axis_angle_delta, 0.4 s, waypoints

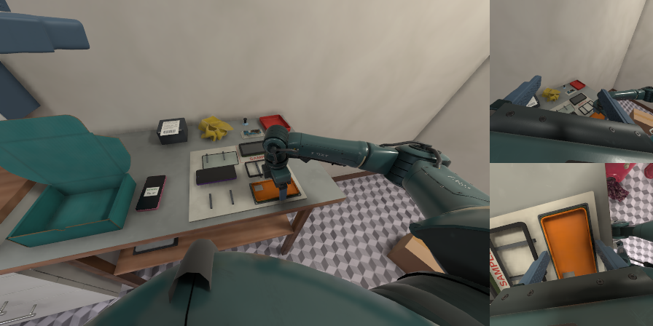R 426 -210 28, 0 -17 -99, -100 1 0, 87. L 354 135 482, 78 -61 -14, -63 -75 -20, 110. Base. Head -13 45. Camera 109 -19 490, 69 -16 -70, -23 -97 0

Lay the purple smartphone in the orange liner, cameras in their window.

right position: 1.1 1.6 2.7; rotation: 0.00 0.00 1.00 17.0
